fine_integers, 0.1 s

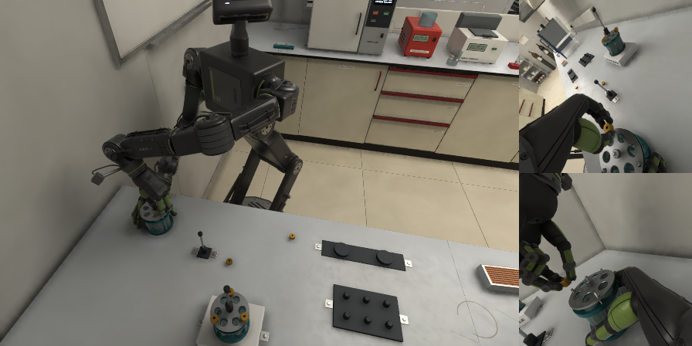R 514 79 37, 30 88 -37, 95 -27 15, 96, tips 15 -12 123, 21 106 124, 4 106 125, -13 107 122, -28 104 102. L 511 121 117, 0 -1 -100, 27 -96 1, 10, tips 15 -35 124, 24 -60 125, 6 -59 125, -10 -42 56, -22 -42 51. Base. Camera 726 740 824, -54 -49 -69, -68 73 1
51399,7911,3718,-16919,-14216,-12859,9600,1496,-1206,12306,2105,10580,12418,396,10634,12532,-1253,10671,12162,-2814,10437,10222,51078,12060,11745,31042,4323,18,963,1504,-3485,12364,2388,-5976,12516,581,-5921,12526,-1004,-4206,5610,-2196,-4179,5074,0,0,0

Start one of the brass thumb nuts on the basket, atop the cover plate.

51596,8495,3694,-16935,-14215,-12851,9600,1492,-1200,12307,2113,10562,12425,393,10631,12533,-1256,10666,12164,-2816,10434,10224,51076,12045,11759,31036,4324,18,0,1505,-4586,12063,2268,-5397,12321,581,-5221,12226,-1010,-4264,5605,-2143,-4139,5095,-13,12,-2
